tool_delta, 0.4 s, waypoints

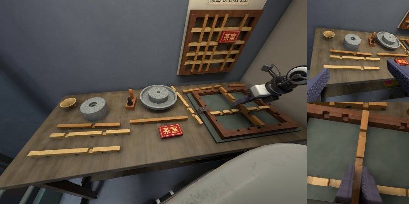R 471 384 416, -6 89 45, 99 0 14, 16. L -389 114 -45, 21 55 81, 93 -37 1, 128. Base. Head -26 42. Camera 1246, 0 67 74, 100 0 0

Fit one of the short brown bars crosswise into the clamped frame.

R493501512500500500484 B500500500
